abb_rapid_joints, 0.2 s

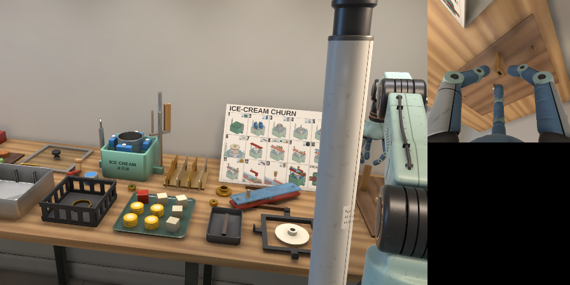R joints 37 58 41 5 74 52, 534 -413 140, 0 -1 -100, -1 -100 1, 36, tips 0 -26 147, 22 13 146, -22 13 147. Torso joints 261. Base. Camera -418 513 679, 87 -30 -39, -31 -95 5
MoveAbsJ [37.0,57.8,41.4,5.2,73.7,52.2], vmax, fine, tool0;
g_MoveTo 35.8;
Set_thumb [0.0,-25.6,146.9];
Set_index [22.5,13.2,146.3];
Set_middle [-22.4,13.2,146.6];
Set_torso [261.0];
Set_base [0.0,0.0,0.0];

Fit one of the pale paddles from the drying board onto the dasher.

MoveAbsJ [36.9,58.3,41.6,5.3,72.9,70.9], vmax, fine, tool0;
g_MoveTo 35.6;
Set_index [22.0,13.0,146.2];
Set_middle [-22.4,13.3,146.5];
Set_base [0.0,0.2,0.0];
